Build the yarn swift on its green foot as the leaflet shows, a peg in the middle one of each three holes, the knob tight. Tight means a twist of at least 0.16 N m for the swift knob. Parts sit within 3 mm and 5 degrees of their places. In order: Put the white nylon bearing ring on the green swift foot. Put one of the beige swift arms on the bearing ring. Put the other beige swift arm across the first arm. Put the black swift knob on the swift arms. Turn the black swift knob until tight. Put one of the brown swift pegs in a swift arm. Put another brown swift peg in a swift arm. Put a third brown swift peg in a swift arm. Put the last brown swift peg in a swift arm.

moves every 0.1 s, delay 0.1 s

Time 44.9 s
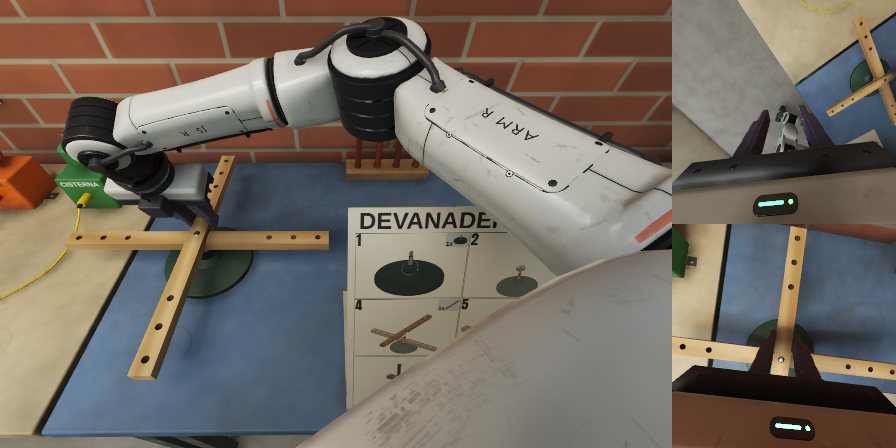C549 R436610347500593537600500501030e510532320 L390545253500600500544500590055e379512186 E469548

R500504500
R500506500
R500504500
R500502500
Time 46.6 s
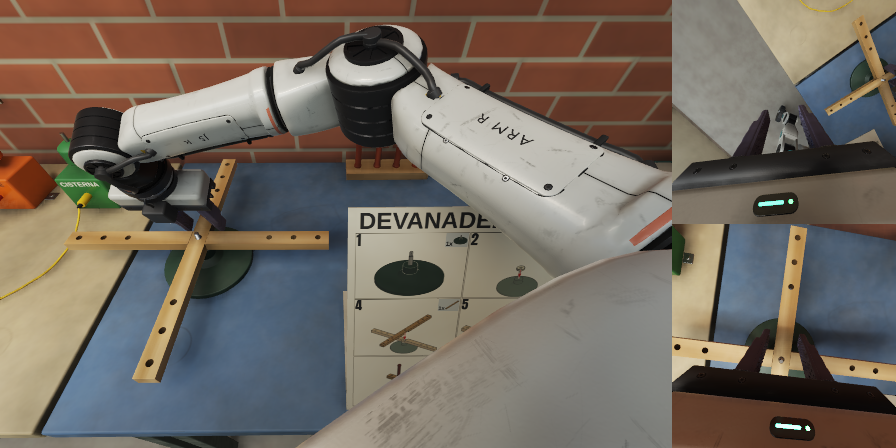C549 R436612347500593537600500501053e509533320 L390545253500600500544500590055e379512186 E469548

R501479501
R507469503
R515467506499501500504
R530476513499502500500
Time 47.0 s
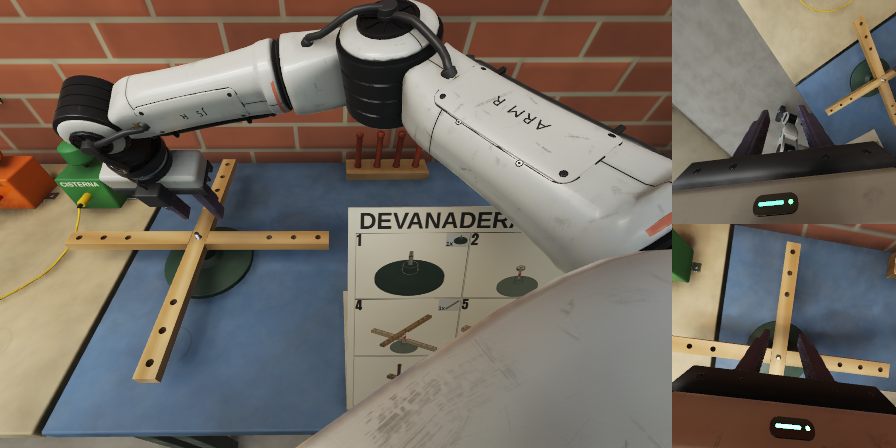C549 R439600348500593537600500500053e514527322 L390545253500600500544500590055e379512186 E469548

R543489518498503500500
R549497521498504500500
R550498521498504500500
R550498520498504499500e544493511
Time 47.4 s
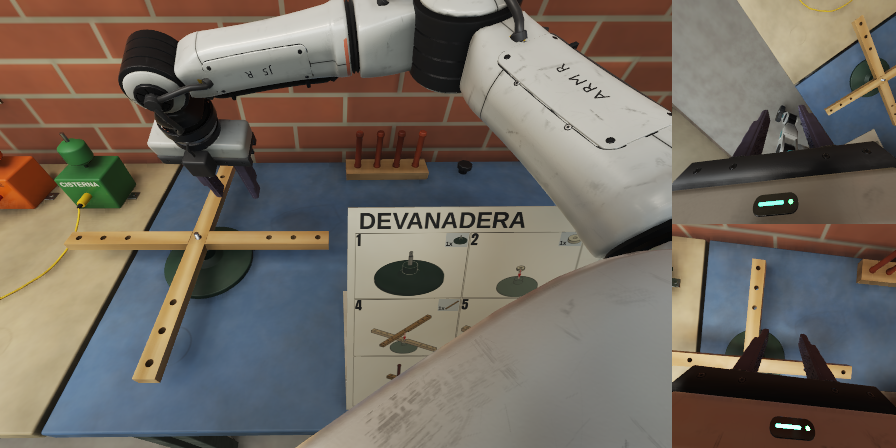C549 R456597356501594535600501496057e528524329 L390545253500600500544500590055e379512186 E469548

R549497521498504499500
R549497520498503500500
R550497520498503500500
R549497521498504499500
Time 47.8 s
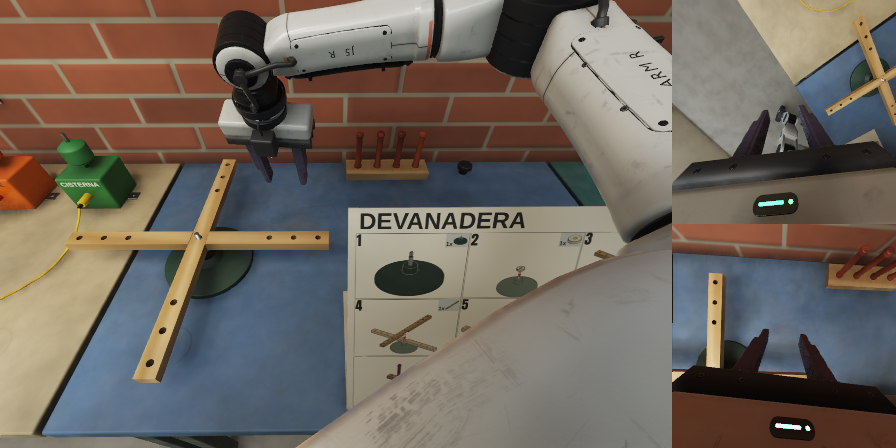C549 R481596366502595533600501491057e553522333 L390545253500600500544500590055e379512186 E469548

R549498521497504499500
R549498520498504500500
R549497521498503500500
R549496521498503499500
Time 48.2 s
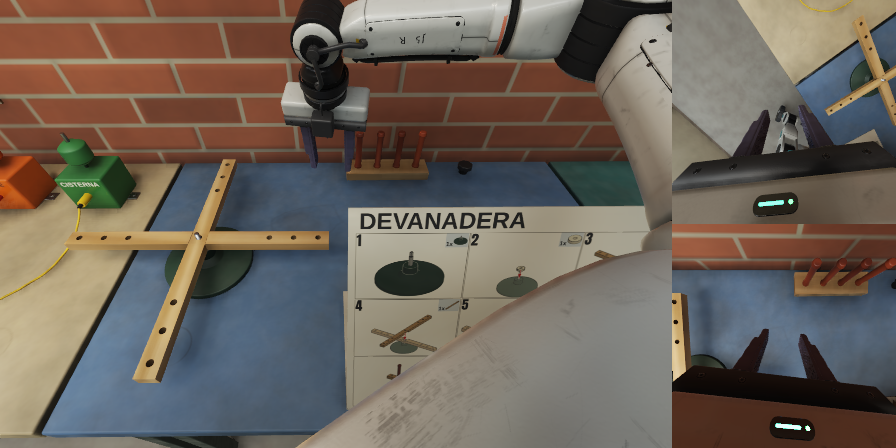C549 R502595375504596529599501485057e570524332 L390545253500600500544500590055e379512186 E469548

R549496521e532501491
R549497521500502500500e531501490
R549497521499502500500
R549497521
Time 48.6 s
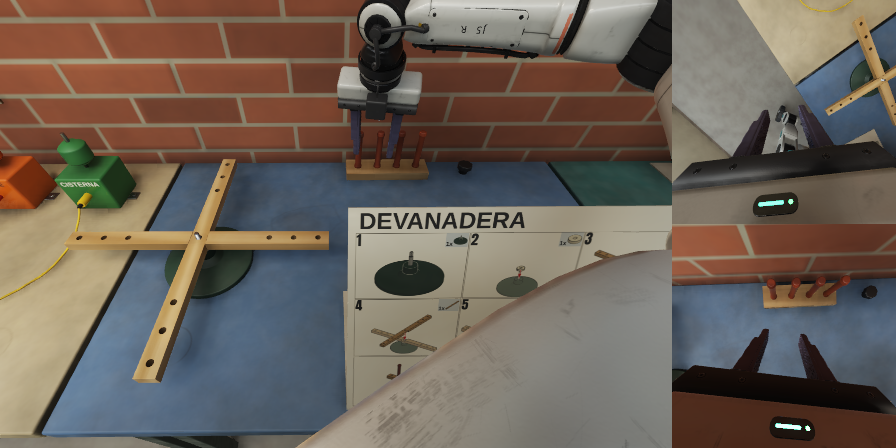C549 R524593385505596527598500482057e585525328 L390545253500600500544500590055e379512186 E469548

R548497521500501500500
R549497521
R549497521500501499500
R549497521
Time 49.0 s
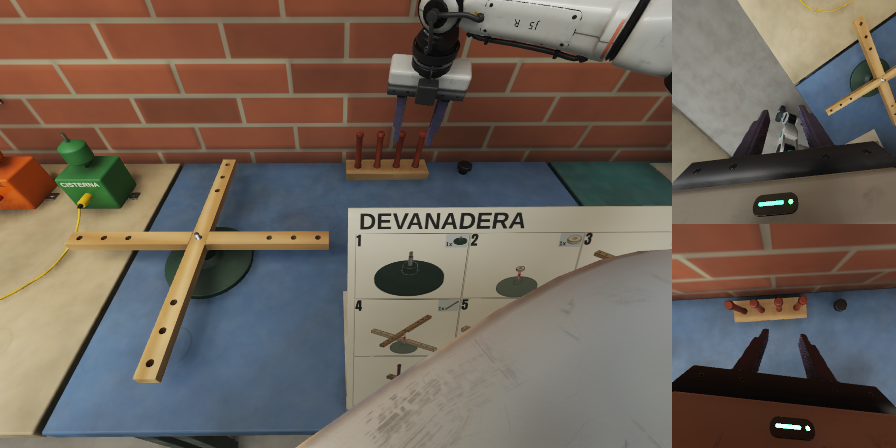C549 R545592394505596527598500481057e595528323 L390545253500600500544500590055e379512186 E469548

R548497521500501500500
R548497521500502500500
R549499521e505499497
R548504521500501499500
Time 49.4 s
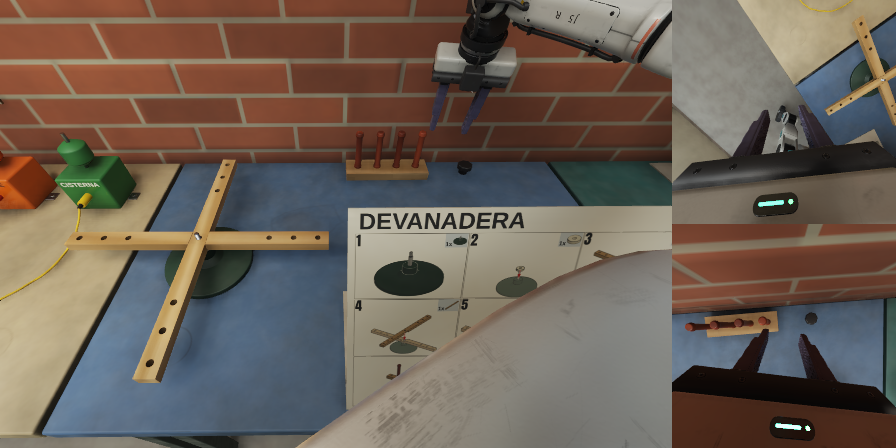C549 R566591404505596526598500480057e599529320 L390545253500600500544500590055e379512186 E469548

R546510520
R536526516500501500500
R526539511
R513545506
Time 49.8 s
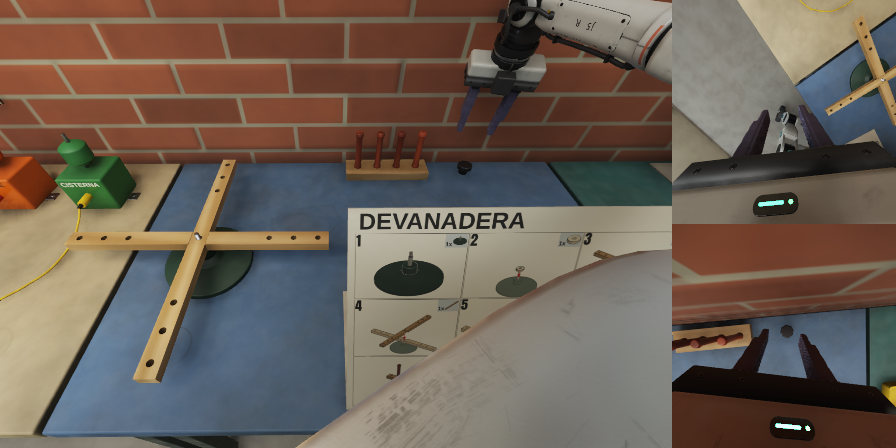C549 R582602411505597525598500479057e598532321 L390545253500600500544500590055e379512186 E469548

R504544503
R500535501
R500524500
R500512499
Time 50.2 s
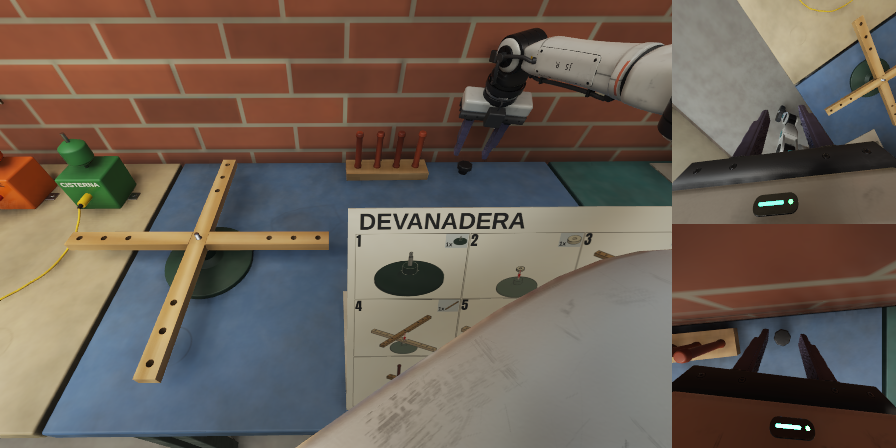C549 R584616411506597525598500479057e597536322 L390545253500600500544500590055e379512186 E469548

hold
R500500500
hold
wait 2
R498508500
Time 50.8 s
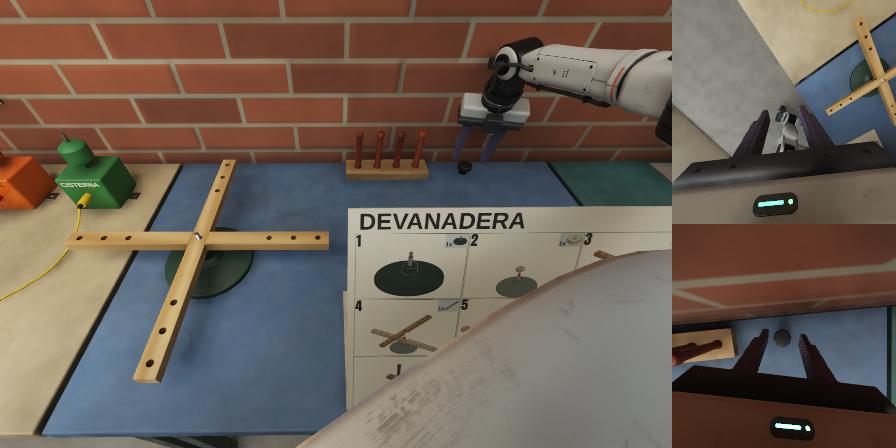C549 R584618411506597526598500479057e597537322 L390545253500600500544500590055e379512186 E469548

R498517500
R499520500
R500517500
R500510500
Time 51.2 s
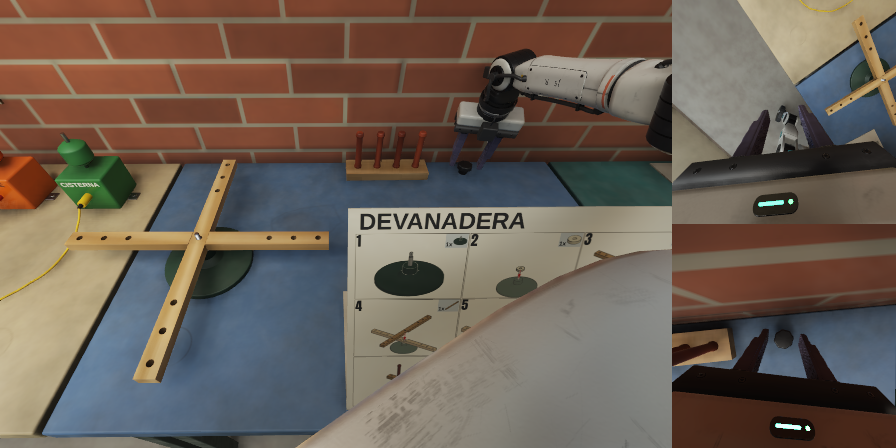C549 R583625411506597525598500479057e595540323 L390545253500600500544500590055e379512186 E469548

hold
hold
R500500500500500500460
R500500500499500500460
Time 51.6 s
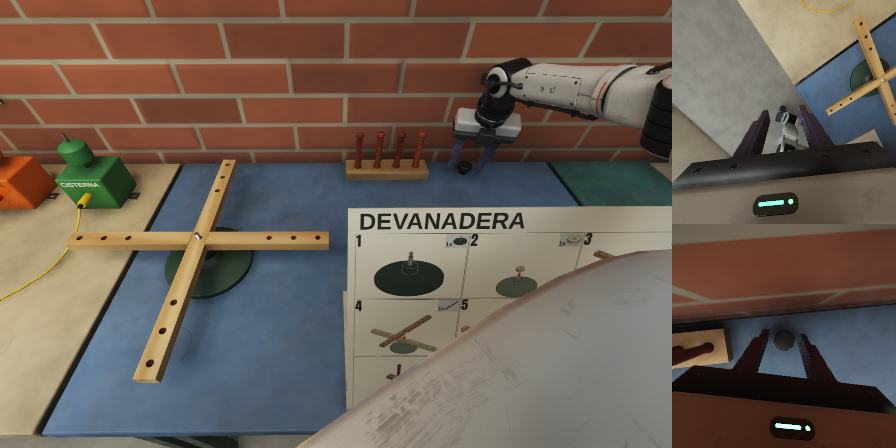C549 R583626411506597526598500479057e595540324 L390545253500600500544500590055e379512186 E469548

R500500500499500500460
R500500500500500500460
R500500500500500500490
R500500500500500500490
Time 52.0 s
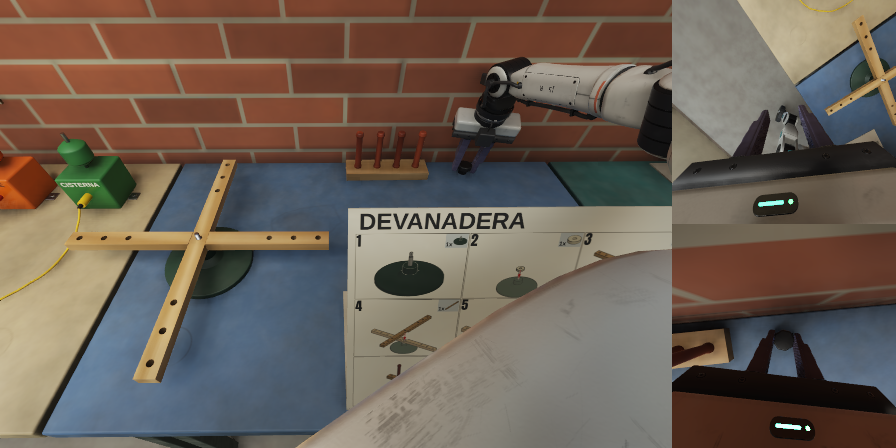C549 R583626411506597525598500479034e594541324 L390545253500600500544500590055e379512186 E469548

R500500500500500500490
hold
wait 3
R500490500
R498479499
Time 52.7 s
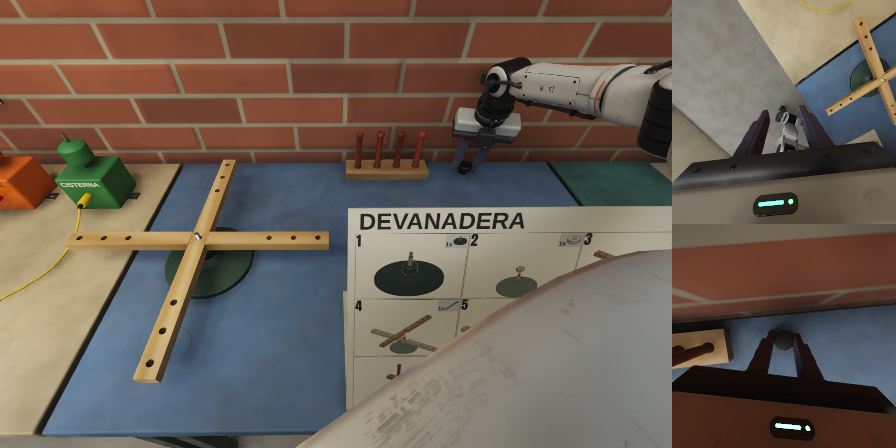C549 R583625411506597525598500479034e595540324 L390545253500600500544500590055e379512186 E469548

R487471494
R474470488e507484494
R462478482
R454487478
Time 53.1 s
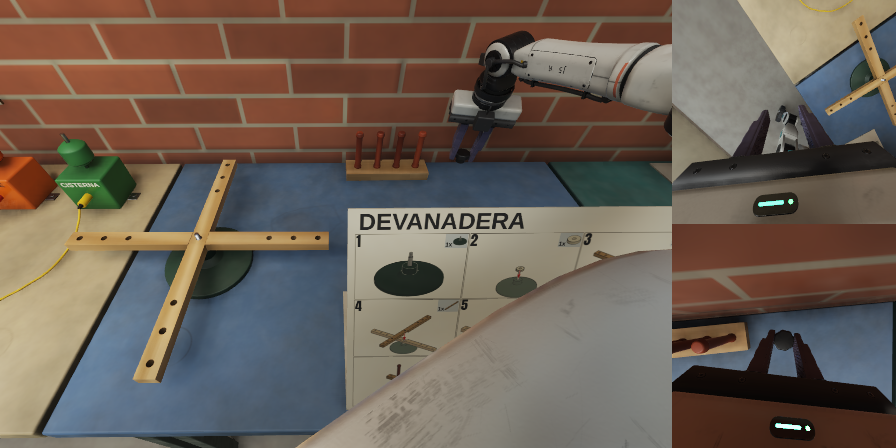C549 R575614408506597526598500478034e597536322 L390546253500600500544500590055e379512186 E469548

R452491476
R451491476
R450490476
R450491476
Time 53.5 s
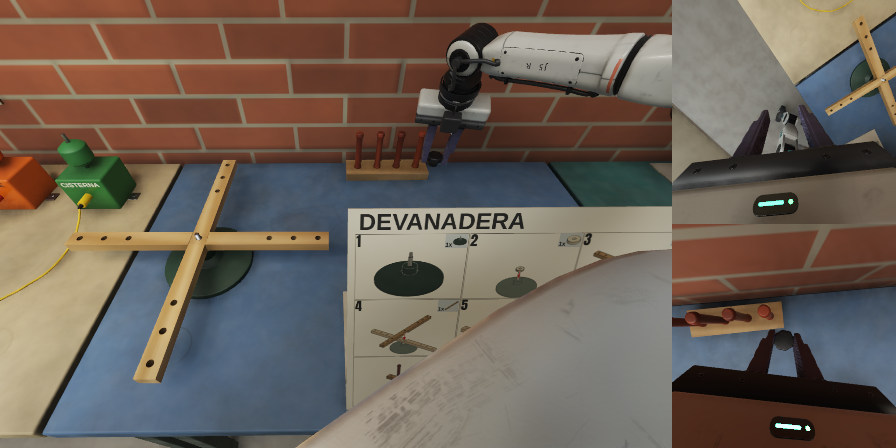C549 R551609396506597525598500478034e596533323 L390546253500600500544500590055e379512186 E469548

R451491476e484492509
R451491477e479490511
R451490476
R450491476
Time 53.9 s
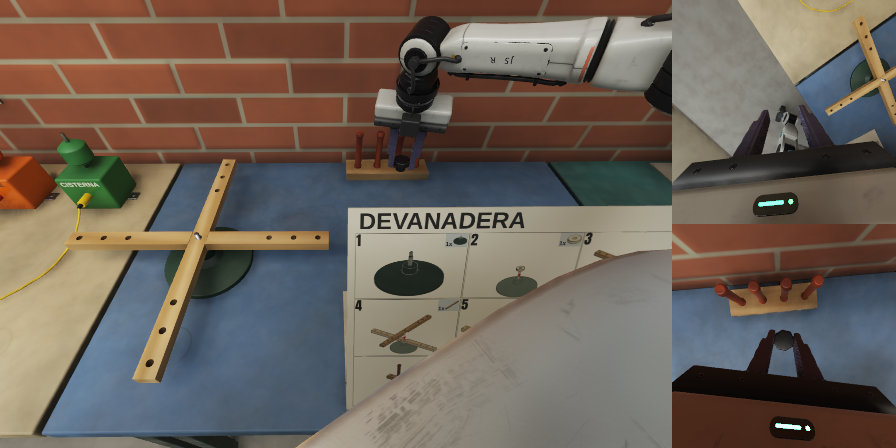C549 R530605385506597525598500478034e588529327 L390545253500600500544500590055e379512186 E469548

R451491476
R451491476
R451491476
R450491477e464490508
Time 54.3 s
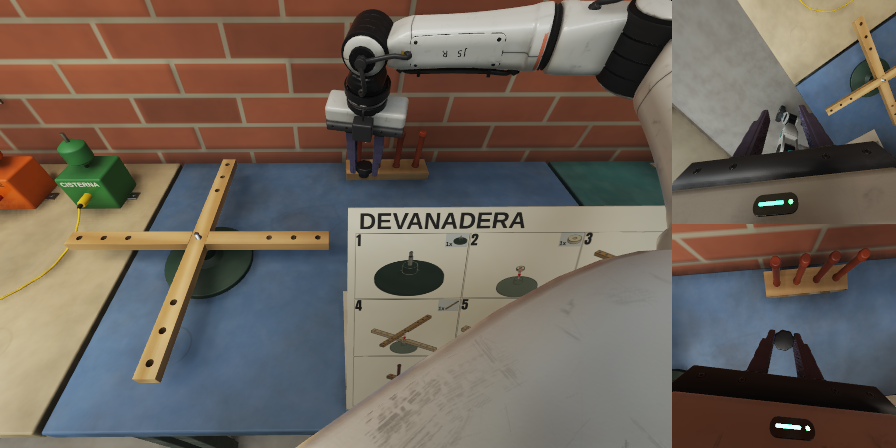C549 R509601374506597525598500478034e574526331 L390545253500600500544500590055e379512186 E469548

R450491477
R451490476
R451490476
R451491477
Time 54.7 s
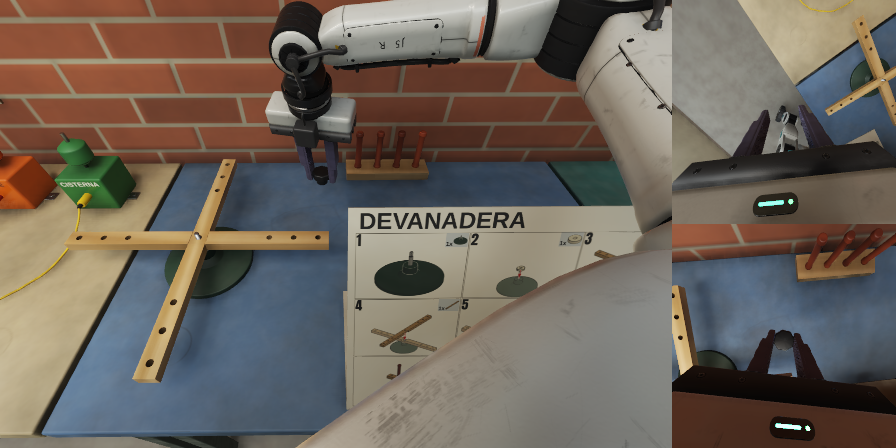C549 R487596364506597525598500478034e556522333 L390545253500600500544500590055e379512186 E469548

R451491476
R451491476
R451490476
R450490477e453494487
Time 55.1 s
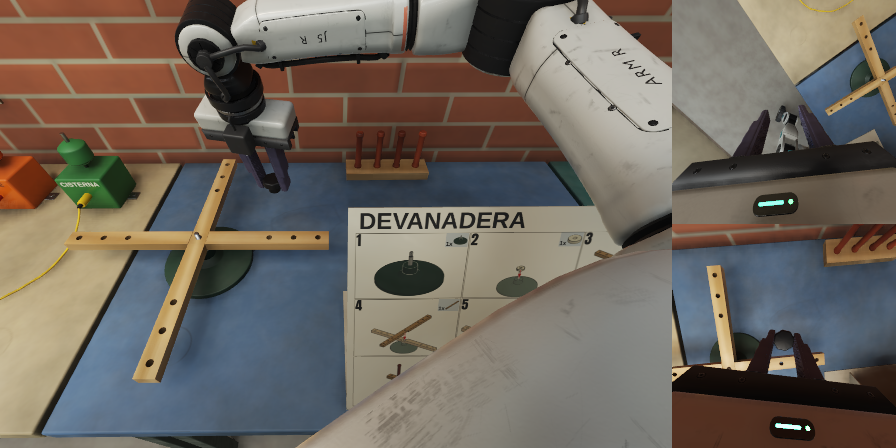C549 R466592353506597525598499478034e536521331 L390545253500600500544500590055e379512186 E469548

R451491477
R451492477
R453497477
R458503480
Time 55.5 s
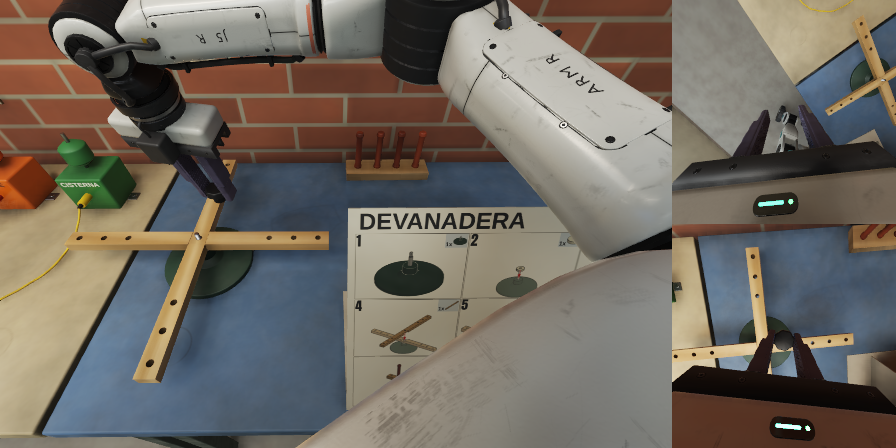C549 R444590343506597524598499478034e515521322 L390545253500600500544500590055e379512186 E469548

R472511487
R486515494
R496511499
hold
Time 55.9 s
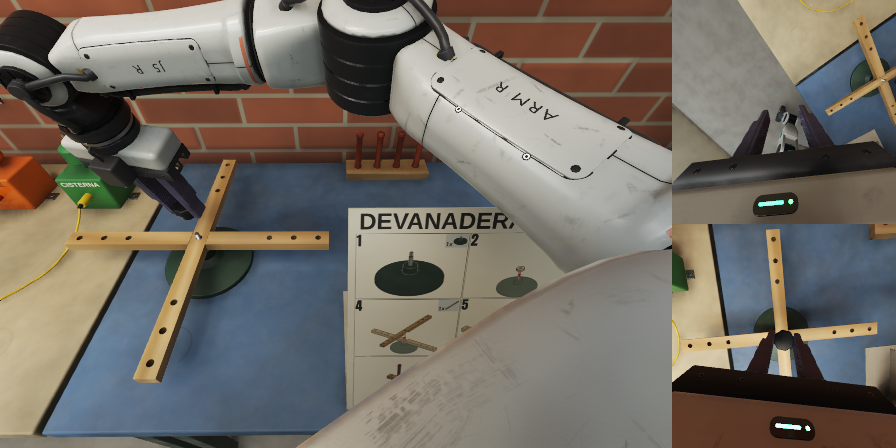C549 R436594339506597525598500478034e507524317 L390545253500600500544500590055e379512186 E469548

hold
hold
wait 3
R499509499
R499519498
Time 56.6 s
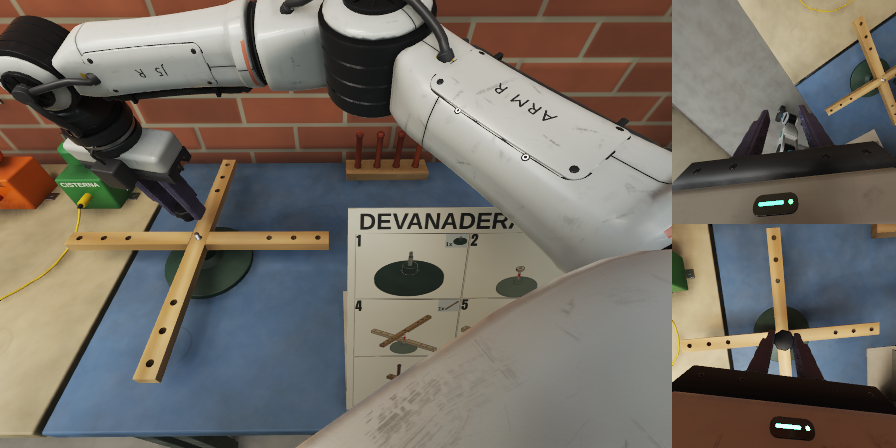C549 R436595339505597525598500479034e507525318 L390545253500600500544500590055e379512186 E469548

R500521498
R500516499
R500511499
R500509499
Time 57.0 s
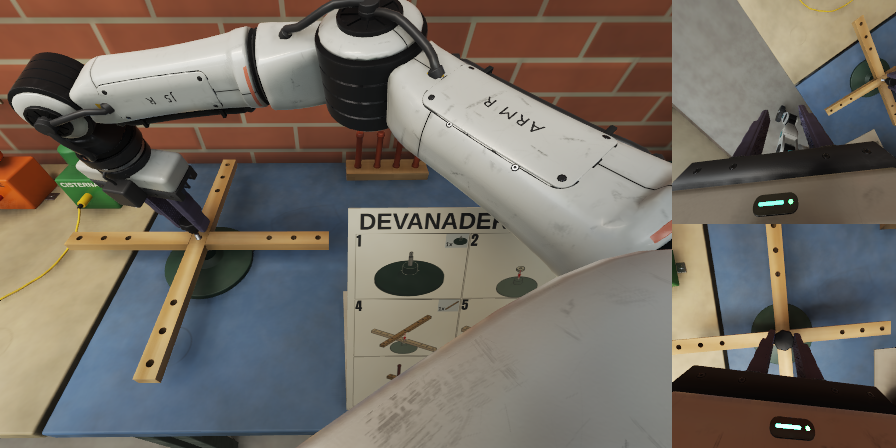C549 R436603338506597525598500478034e507528318 L390545253500600500544500590055e379512186 E469548

R500508500
R500507500
R500504500
hold
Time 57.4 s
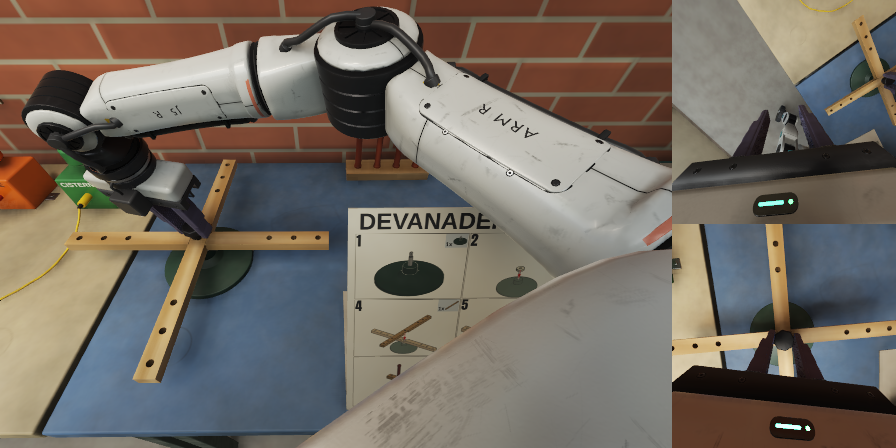C549 R436606338505597525598500479034e507530318 L390545253500600500544500590055e379512186 E469548

hold
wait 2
R500501501500510500500
R501501501500520500500
R501501500501525500500
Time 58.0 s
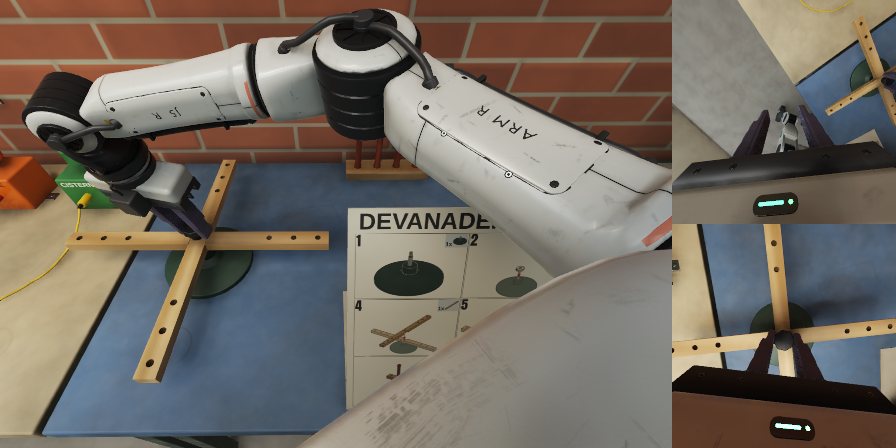C549 R436606338507597524596500473034e506530317 L390545253500600500544500590055e379512186 E469548

R501501500501527500500
R501501500500528500500
R501501500500529500500
R501501500501527500500
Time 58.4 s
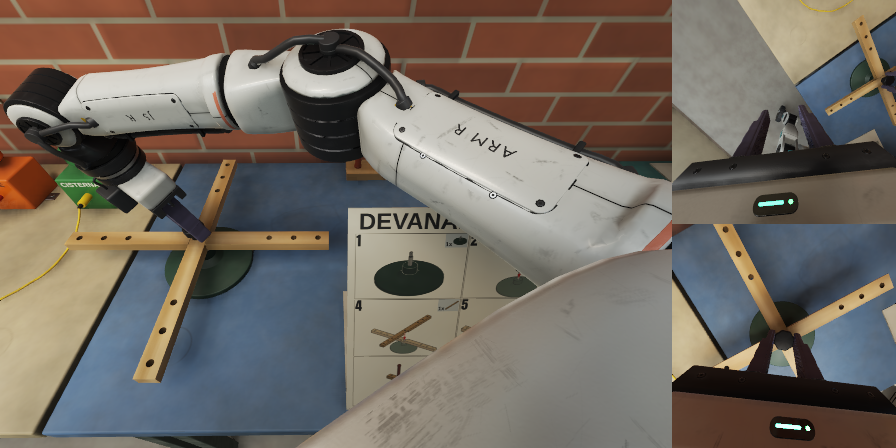C549 R437606338517597519575500434034e498533310 L390545253500600500544500590055e379512186 E469548

R500501500501523500500
R500501500500513500500
R500501501500504500500
hold
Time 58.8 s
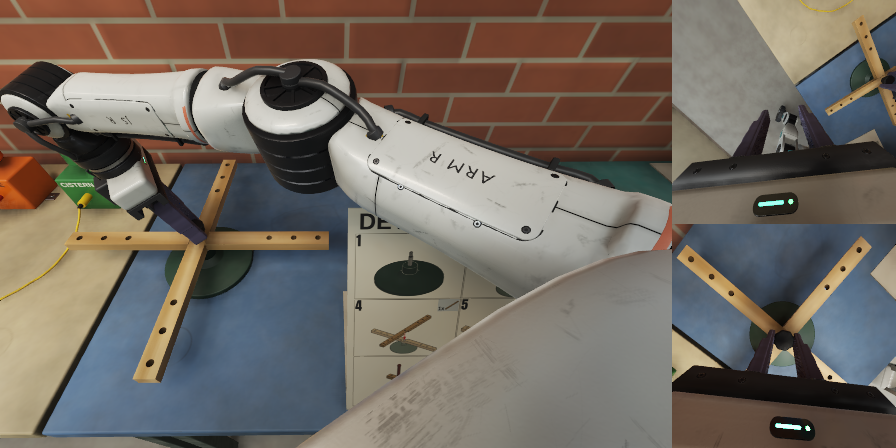C549 R437606338521597514554500416034e494535305 L390545253500600500544500590055e379512186 E469548

hold
R500502501500500500513
hold
hold
hold
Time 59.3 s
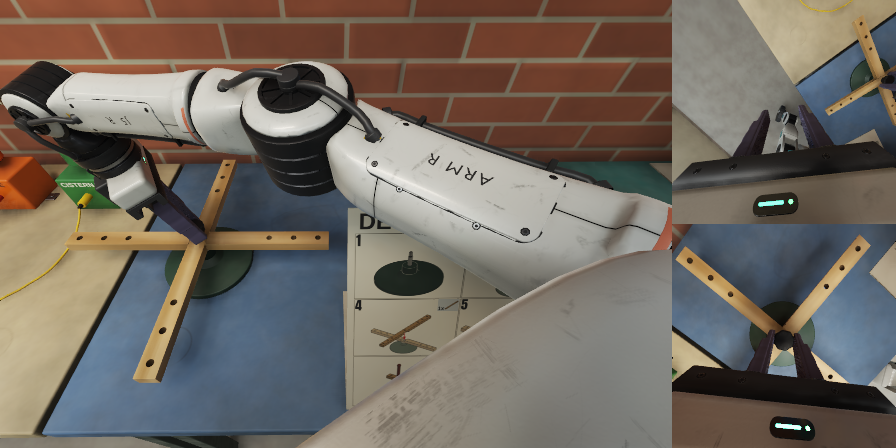C549 R437606338522597513554500416047e493536305 L390545253500600500544500590055e379512186 E469548

R500500500500500501500
R499500500497500506500
R498500499493500511500
R499500500491500514500
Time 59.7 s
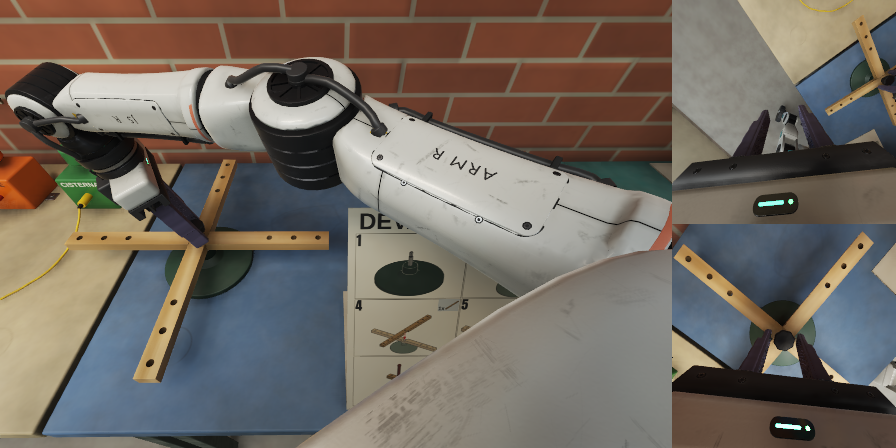C549 R437607338516598511554500416047e500534312 L390545253500600500544500590055e379512186 E469548

R499499499491496514500
R499499499493479508500
R499500498497462503500
R499500499499454500500
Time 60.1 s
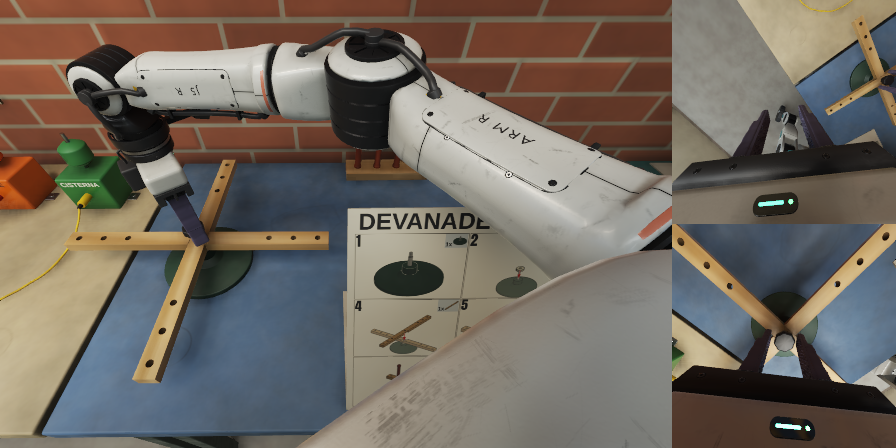C549 R436606337500600500571500429047e509534320 L390545253500600500544500590055e379512186 E469548

R500500500500452499500
R500500500500451500500
R501500500500451500500
R501500501500452500500
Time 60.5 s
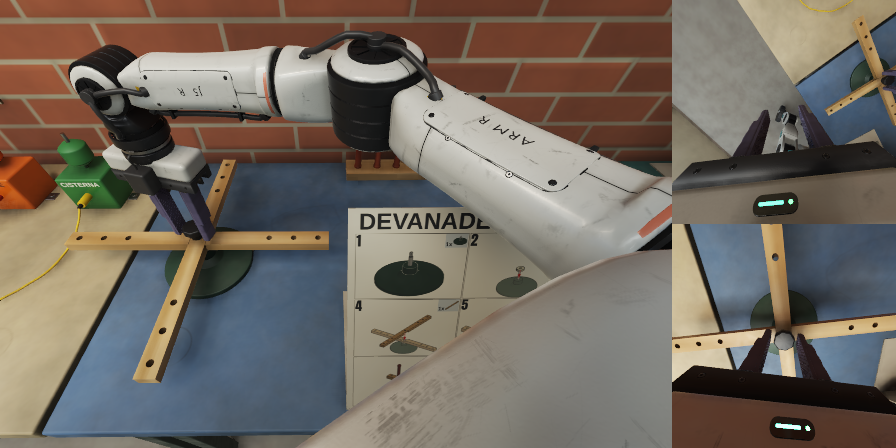C549 R436606337500600500600500494047e509535320 L390545253500600500544500590055e379512186 E469548

R500501500500455499460
R500501500500472499460
R499500499500490500460
hold
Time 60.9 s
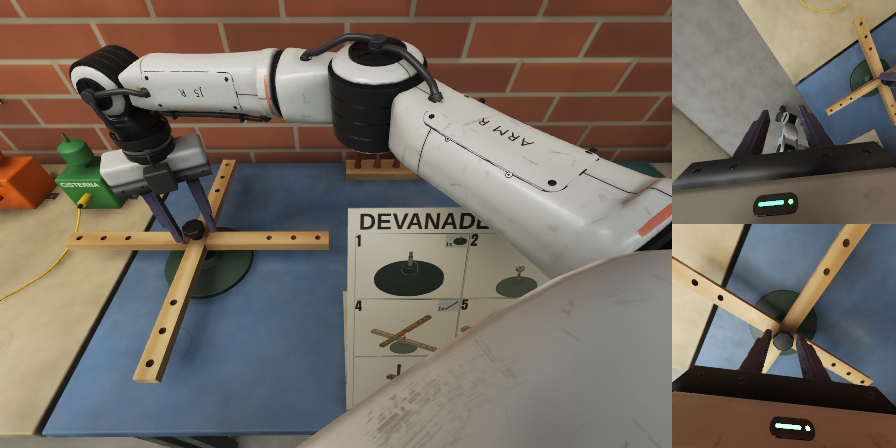C549 R436606337500600500589499545047e509535320 L390545253500600500544500590055e379512186 E469548

R500500500500500500460
hold
R500500500500504500500
R500500500500523500500
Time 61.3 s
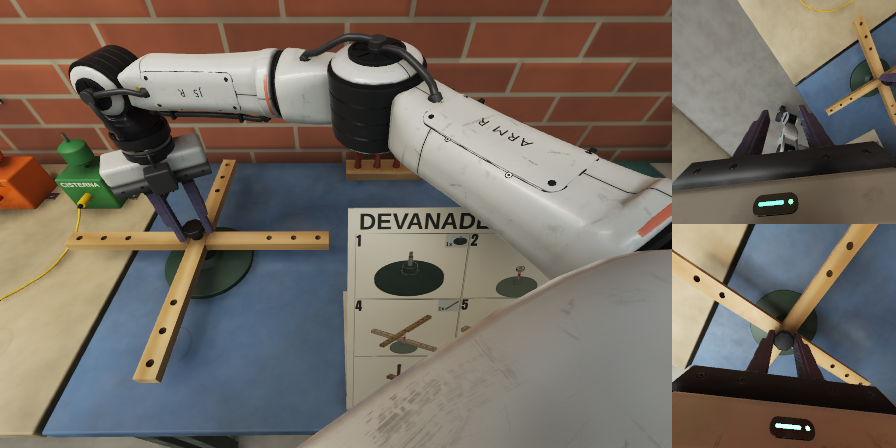C549 R436606337500600500590500545034e509535320 L390545253500600500544500590055e379512186 E469548

R500500500500544500500
R500500500500553500500
R500500500500554501500
R500500500500555501500
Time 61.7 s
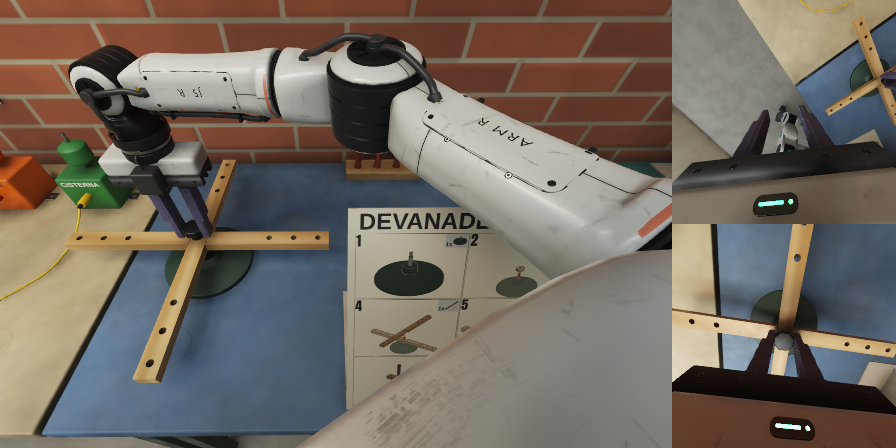C549 R436606337501600500600499492034e509535320 L390545253500600500544500590055e379512186 E469548

R500500500500555500500
R500500501500554500500
R500500501501554500500e501494499
R500500501501555500500
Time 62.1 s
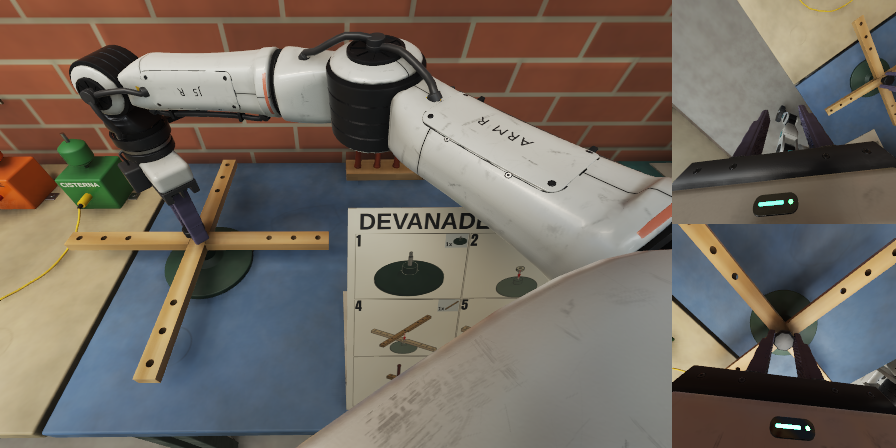C549 R436606337501600500554499416034e509534320 L390545253500600500544500590055e379512186 E469548

R500500501501555500500
R500500501501555500500
R500500501501555500500
R500500501501555500500
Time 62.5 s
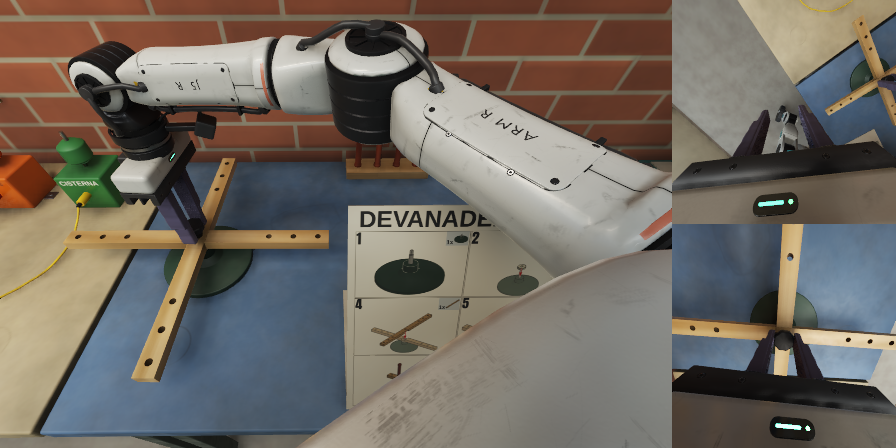C549 R436606337500600500474500403034e509532320 L390544253500600500544500590055e379512187 E469548

R500500501501555500500
R500500501501554500500
R500500501501554500500
R500500501501555500500
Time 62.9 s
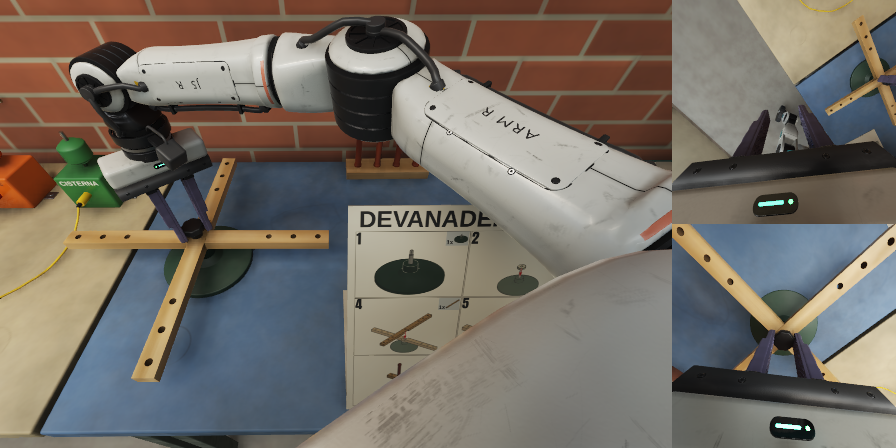C549 R436606337500600500417500445034e509531320 L390545253500600500544500590055e379512187 E469548

R500500501501555499500
R500500501500555499500
R500500501500555500500
R500500501501555499500
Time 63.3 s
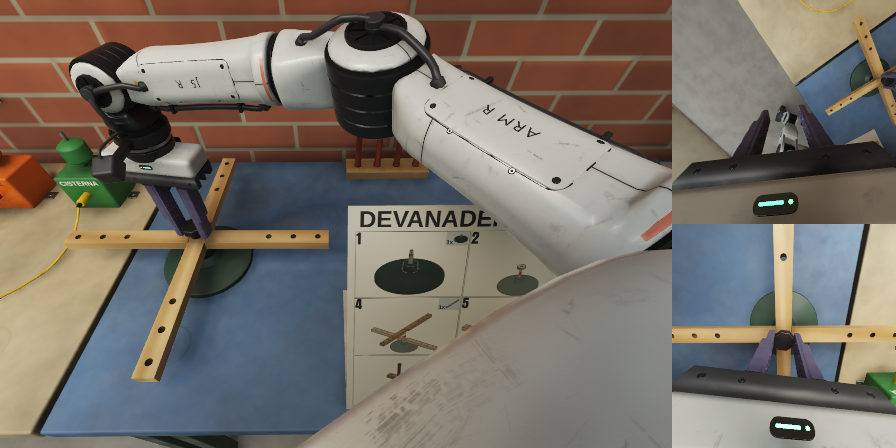C549 R436606337500600500406500534034e509530320 L390545253500600500544500590055e379512187 E469548

R501500501500555499500
R501500501500555500500
R501500501500551500500
R501500501500531499500
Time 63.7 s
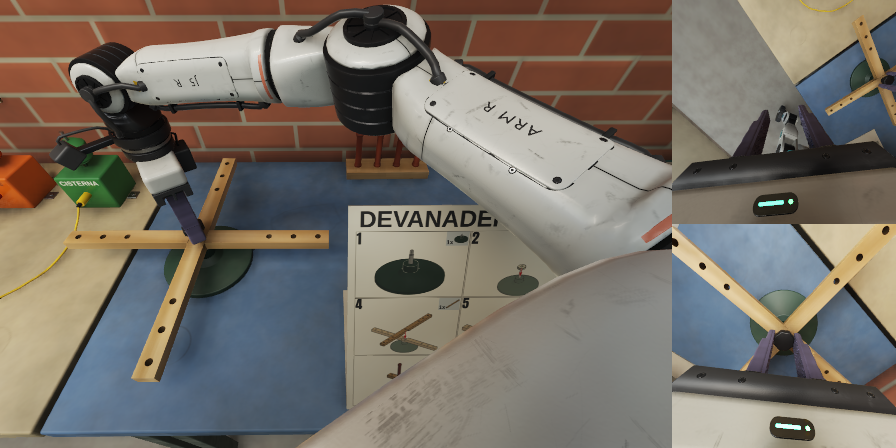C549 R436606337500600500452500588034e509529320 L390545253500600500544500590055e379512187 E469548

R501500501500511499500
hold
hold
R501500501500500500513
